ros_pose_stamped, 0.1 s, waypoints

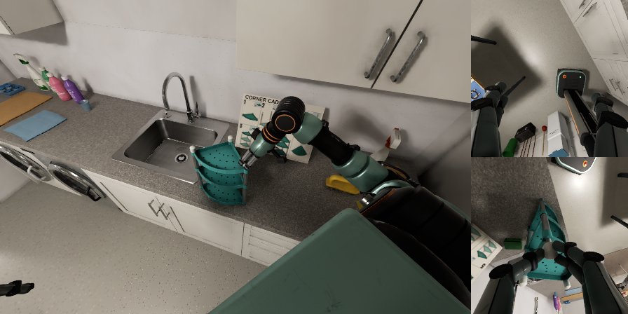R 450 -298 299, 32 23 -92, -36 93 11, 11, tips 0 -15 144, 12 12 146, -12 14 147. L 381 352 348, 0 0 -100, 0 -100 0, 126, tips 0 75 145, 12 -74 147, -12 -74 147. Base. Head -32 48. Camera 121 -41 784, 57 -35 -74, -53 -85 0
right_pose: {position: {x: 0.4498, y: -0.2976, z: 0.2987}, orientation: {x: -0.170, y: 0.964, z: 0.088, w: 0.182}}
right_gripper: {position: 0.0110}
right_thumb: {thumb_x: 0.0000, thumb_y: -0.0151, thumb_z: 0.1445}
right_index: {index_x: 0.0115, index_y: 0.0120, index_z: 0.1465}
right_middle: {middle_x: -0.0115, middle_y: 0.0140, middle_z: 0.1465}
left_pose: {position: {x: 0.3806, y: 0.3522, z: 0.3483}, orientation: {x: 1.000, y: 0.000, z: -0.001, w: 0.001}}
left_gripper: {position: 0.1261}
left_thumb: {thumb_x: 0.0000, thumb_y: 0.0751, thumb_z: 0.1454}
left_index: {index_x: 0.0115, index_y: -0.0741, index_z: 0.1465}
left_middle: {middle_x: -0.0115, middle_y: -0.0741, middle_z: 0.1465}
base: {forward: 0.0000, left: 0.0000, turn_left: 0.000}
head: {pan: -0.558, tilt: 0.837}

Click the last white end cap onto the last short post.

right_pose: {position: {x: 0.4488, y: -0.2993, z: 0.2907}, orientation: {x: -0.168, y: 0.964, z: 0.094, w: 0.184}}
right_gripper: {position: 0.0000}
right_thumb: {thumb_x: 0.0000, thumb_y: 0.0015, thumb_z: 0.1371}
right_index: {index_x: 0.0115, index_y: -0.0050, index_z: 0.1384}
right_middle: {middle_x: -0.0115, middle_y: -0.0030, middle_z: 0.1395}
left_pose: {position: {x: 0.3804, y: 0.3519, z: 0.3485}, orientation: {x: 1.000, y: 0.000, z: -0.001, w: 0.000}}
base: {forward: 0.0000, left: 0.0002, turn_left: 0.001}
head: {pan: -0.556, tilt: 0.837}
